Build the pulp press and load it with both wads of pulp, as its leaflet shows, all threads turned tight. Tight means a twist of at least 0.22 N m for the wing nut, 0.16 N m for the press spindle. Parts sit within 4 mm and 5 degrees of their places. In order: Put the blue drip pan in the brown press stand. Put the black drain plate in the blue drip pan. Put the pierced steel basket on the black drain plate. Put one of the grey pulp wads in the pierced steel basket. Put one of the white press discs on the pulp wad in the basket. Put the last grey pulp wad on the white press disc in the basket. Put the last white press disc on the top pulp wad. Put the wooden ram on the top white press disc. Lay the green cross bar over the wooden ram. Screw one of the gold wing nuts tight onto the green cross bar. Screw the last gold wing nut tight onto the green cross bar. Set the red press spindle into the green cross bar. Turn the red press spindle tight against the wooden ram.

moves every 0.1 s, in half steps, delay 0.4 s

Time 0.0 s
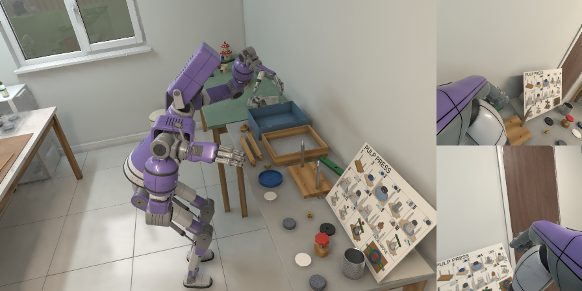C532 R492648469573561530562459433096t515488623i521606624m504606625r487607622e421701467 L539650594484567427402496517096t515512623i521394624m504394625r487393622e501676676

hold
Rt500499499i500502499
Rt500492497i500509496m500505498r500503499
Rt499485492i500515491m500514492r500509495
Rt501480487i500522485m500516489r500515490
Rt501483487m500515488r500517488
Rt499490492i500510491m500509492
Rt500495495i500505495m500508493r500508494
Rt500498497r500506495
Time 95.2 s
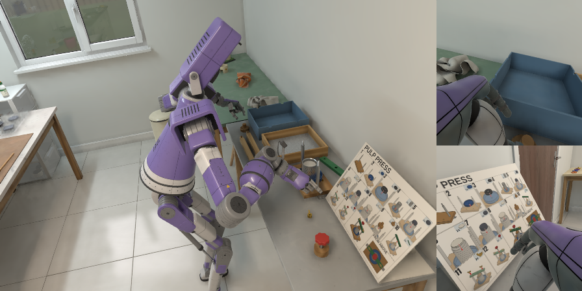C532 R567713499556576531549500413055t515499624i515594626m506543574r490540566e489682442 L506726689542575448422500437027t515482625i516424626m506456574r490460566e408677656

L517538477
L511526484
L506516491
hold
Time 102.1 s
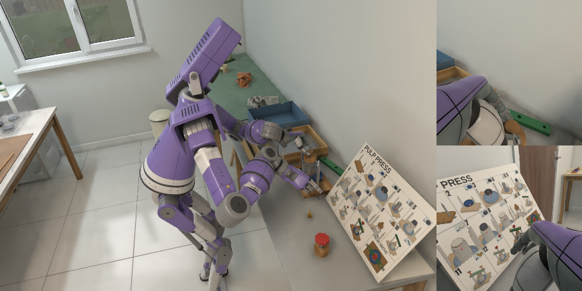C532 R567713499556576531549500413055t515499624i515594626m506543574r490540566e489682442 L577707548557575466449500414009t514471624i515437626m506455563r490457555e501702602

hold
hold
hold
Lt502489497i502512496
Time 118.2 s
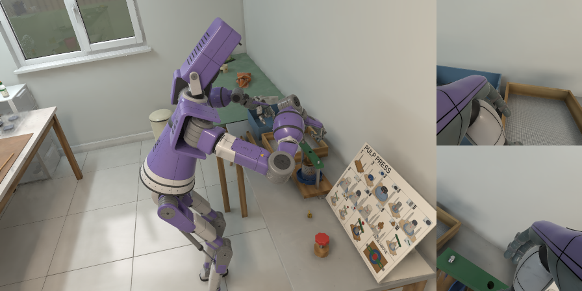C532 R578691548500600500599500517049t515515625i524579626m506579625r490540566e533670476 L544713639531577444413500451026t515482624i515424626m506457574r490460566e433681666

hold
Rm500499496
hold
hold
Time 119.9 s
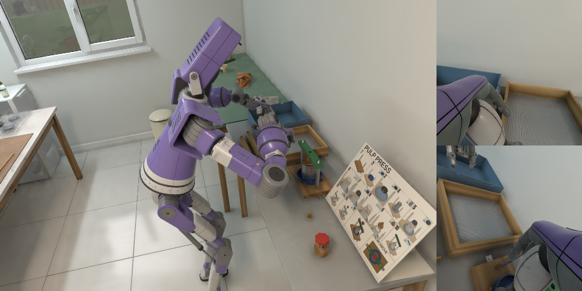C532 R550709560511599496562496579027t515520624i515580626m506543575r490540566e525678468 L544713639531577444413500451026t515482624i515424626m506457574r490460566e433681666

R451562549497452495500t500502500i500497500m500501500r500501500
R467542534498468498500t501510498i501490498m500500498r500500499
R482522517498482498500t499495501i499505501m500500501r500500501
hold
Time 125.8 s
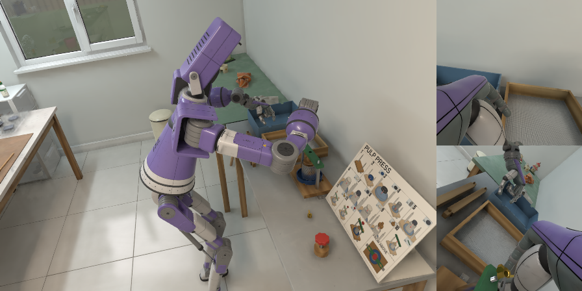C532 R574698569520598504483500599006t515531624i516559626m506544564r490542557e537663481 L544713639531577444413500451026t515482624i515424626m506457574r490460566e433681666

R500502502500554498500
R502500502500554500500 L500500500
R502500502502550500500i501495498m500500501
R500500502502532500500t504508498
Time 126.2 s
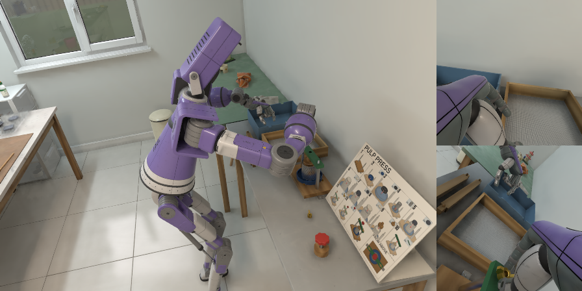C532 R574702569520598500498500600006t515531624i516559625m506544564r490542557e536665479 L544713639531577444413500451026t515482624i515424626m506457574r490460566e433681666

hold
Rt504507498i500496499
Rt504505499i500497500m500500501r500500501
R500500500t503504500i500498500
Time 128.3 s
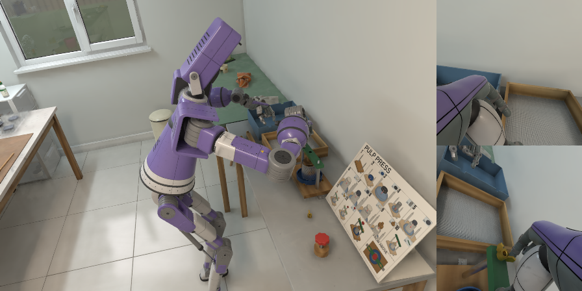C532 R574702560517598493542499591029t515518624i515581625m506543574r490540566e533665472 L544713639531577444413500451026t515482624i515424626m506457574r490460566e433681666

R471500531499502504500i502493500
R486502538501502504500i502497500
R502504539501502504500
R518504530i501502500
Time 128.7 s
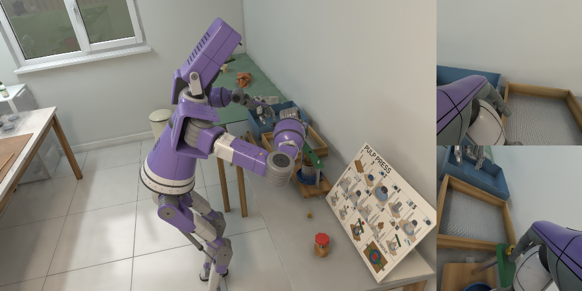C532 R568702558515599494545499590028t515517624i514577625m506543574r490540566e531665468 L544713638531577444413500451026t515482624i515424626m506457574r490460566e433681666

R531502517502502502500i500504500
R536502501502504502500i499506500
R535502489502504502500i499506501
R530500473502504502500i499506501
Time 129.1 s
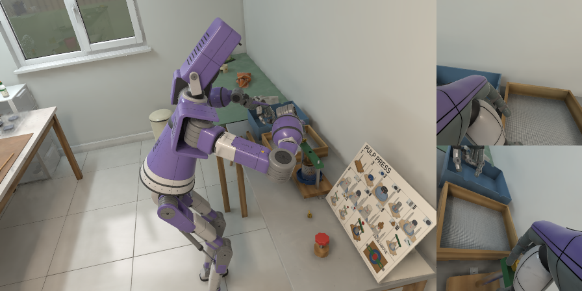C532 R567702565513599494546499589024t515518624i516569625m506543574r490540566e533666473 L544713639531577444413500451026t515482624i515424626m506457574r490460566e433681666

R520500463i498504500
R504500462500504500500i498501500
R486502467502504502500
R472502478502504502500i499495500
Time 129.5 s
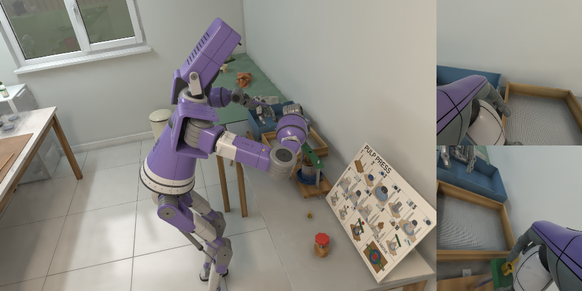C532 R573702565511599495547499588027t515518624i516575626m506543574r490540566e534666476 L544713639531577444413500451026t515482624i515424626m506457574r490460566e433681666

R463502491502504502500
R462500507501504504500i501492499
R465500522i502492499
R473500535501502504500i502493499
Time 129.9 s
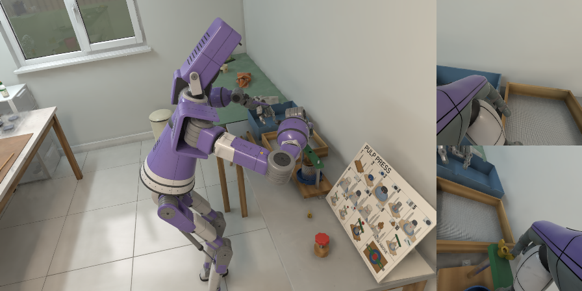C532 R573702558509599496550499587030t515517624i514582626m506543574r490540566e532666470 L544713639531577444413500451026t515482624i515424626m506457574r490460566e433681666

R486502540i502495500e514500531
R505502538502502502500
R520504531502502502500i501501501
R532504515502502502500i501504501
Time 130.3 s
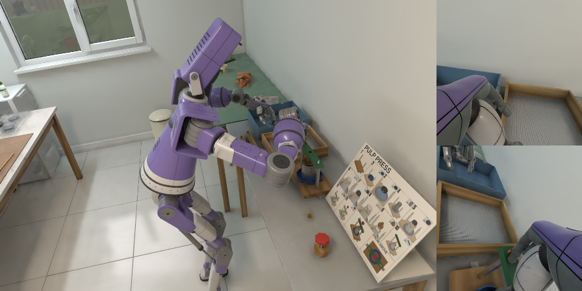C532 R566702560508600497552499585026t515517624i514574625m506543574r490540566e531667469 L544713638531577444413500451026t515482624i515424626m506457574r490460566e433681666

R539500500500502502500i500505501
R536500485502504502500i500505500
R528500473502504502500i499505500
R513500464502504502500i498504500
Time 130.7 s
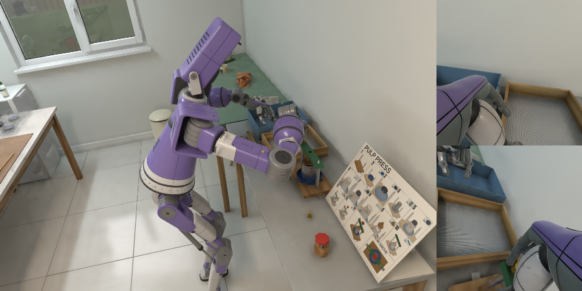C532 R568702567506600498554499584024t515517624i516570625m506543574r490540566e533667475 L544713639531577444413500451026t515482624i515424626m506457574r490460566e433681666

R502500462500504502500
R484500466500504502500i498498500
R472500478502504502500i499495500
R465502493502504502500i499493499
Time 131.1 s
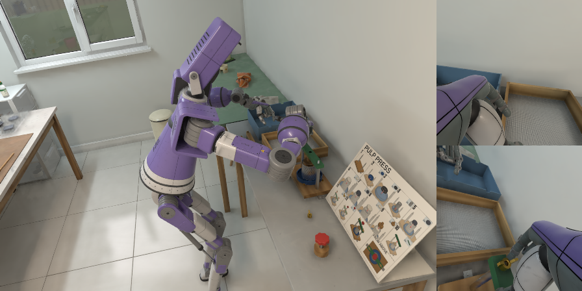C532 R574702564504600499555499583028t515518624i517578625m506543574r490540566e533666475 L544713639531577444413500451026t515482624i515424626m506457574r490460566e433681666

R462502507501504504500i500492499
R467502524i502492499
R474500536502502502500i502493500
R490500541502500502500
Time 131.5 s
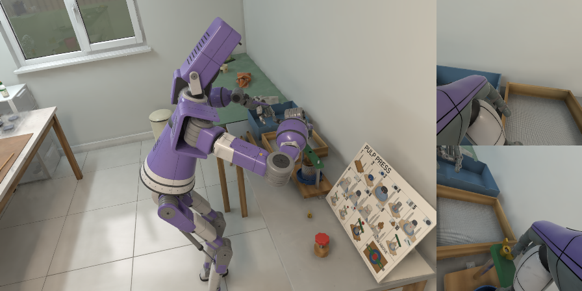C532 R570702558502600499558499582030t515517624i514582626m506543574r490540566e531666469 L544713639531577444413500451026t515482624i515424626m506457574r490460566e433681666

R507502538
R523504527i501501501e515494527
R532504515i501504501
R535504497i500505501
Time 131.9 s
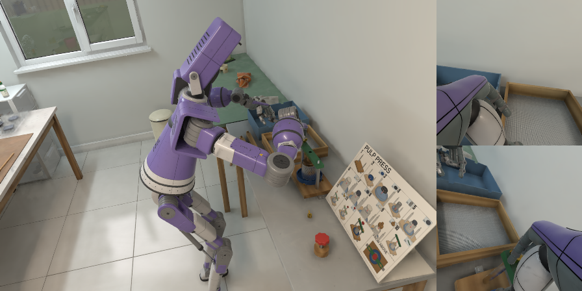C532 R565702562501600500560499580025t515517624i514572625m506543574r490540566e531668471 L544713638531577444413500451026t515482624i515424626m506457574r490460566e433681666

R534502484i500506500
R526500471i499506500
R516500462
R500500461i498501500
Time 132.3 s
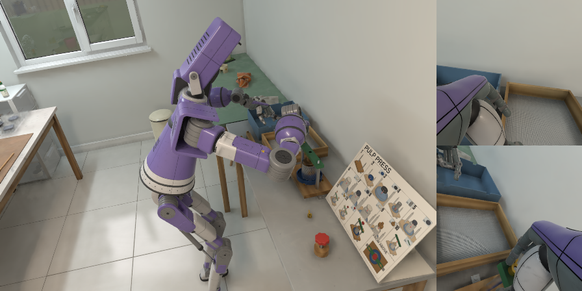C532 R570703567500600501559500580024t515517624i516571625m506543574r490540566e534667476 L544713639531577444413500451026t515482624i515424626m506457574r490460566e433681666

R484500468i498498500
R469500482i499495500
R462502494i500493499
R463502511i501492499
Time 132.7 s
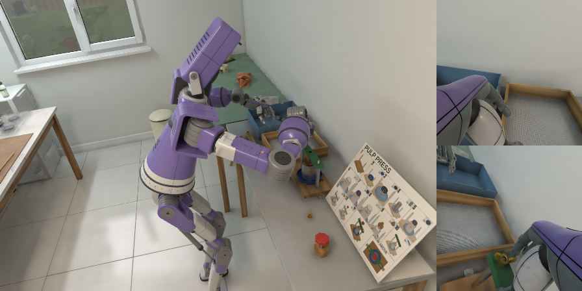C532 R574703562500600501559500581029t515518624i516580626m506543574r490540566e533667474 L544713639531577444413500451026t515482624i515424626m506457574r490460566e433681666

R468502526i502492499
R478500536i502493500
R490500541
R509502535
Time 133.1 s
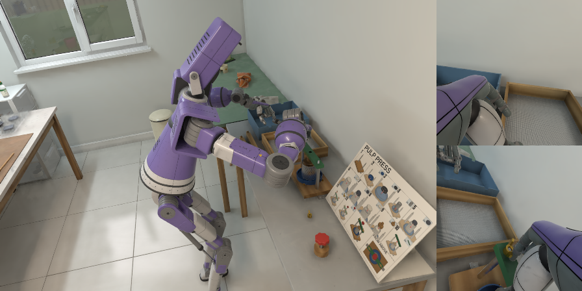C532 R568703558501600500560499580029t515517624i513580625m506543574r490540566e530667468 L544713639531577444413500451026t515482624i515424626m506457574r490460566e433681666

R525504527i501501501
R535504511i501503501
R535504499i500505501
R526502495i500506500
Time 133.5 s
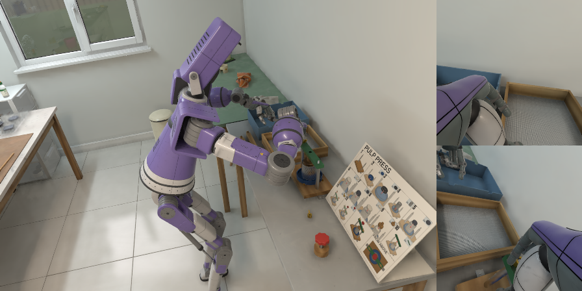C532 R565702565500600501560499580025t515517624i515571625m506543574r490540566e532668473 L544713639531577444413500451026t515482624i515424626m506457574r490460566e433681666

Ri499506500
hold
Ri498504500
Ri498504500
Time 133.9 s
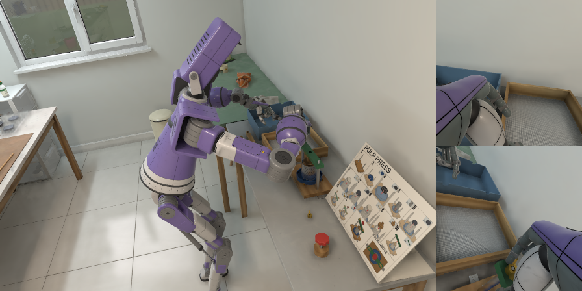C532 R571703567500600501559500581025t515518624i517573626m506543574r490540566e533668477 L544713639531577444413500451026t515482624i515424626m506457574r490460566e433681666

R504500499
R509498494i498503500
R515498489e502490492
R513498484i499501500
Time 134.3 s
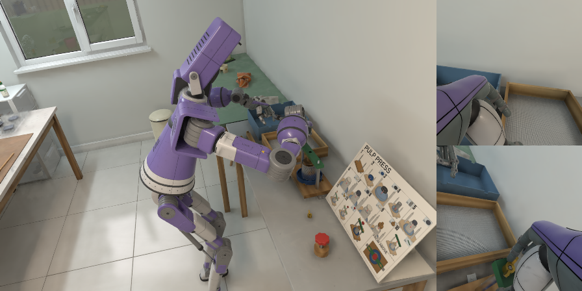C532 R572703566500600500559500581027t515518624i516576625m506543574r490540566e534668477 L544713639531577444413500451026t515482624i515424626m506457574r490460566e433681666

R509498484
R502498482i499498500
R496498479
R492498478i499496500
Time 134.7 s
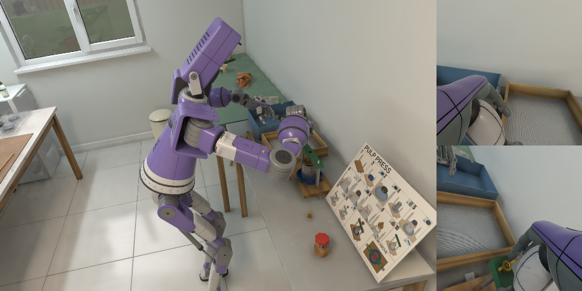C532 R573703565500600500559500581029t515517624i515579625m506543574r490540566e534667476 L544713639531577444413500451026t515482624i515424626m506457574r490460566e433681666

R488500477i500493500
R486500481i500490500
R485500483i501486499
R485500485i501481499
